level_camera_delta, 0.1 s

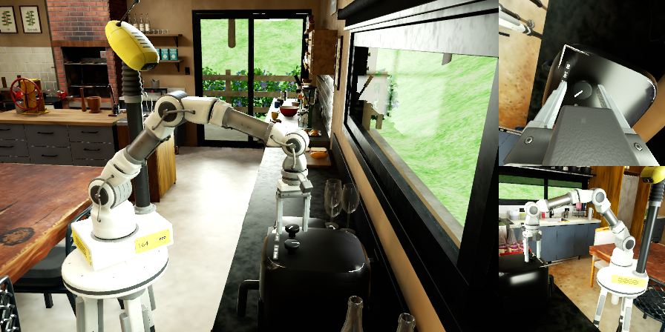R 119 490 945, 0 100 -1, 99 0 17, 60. Camera 800, 0 31 95, 100 0 0

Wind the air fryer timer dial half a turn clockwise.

R500475493
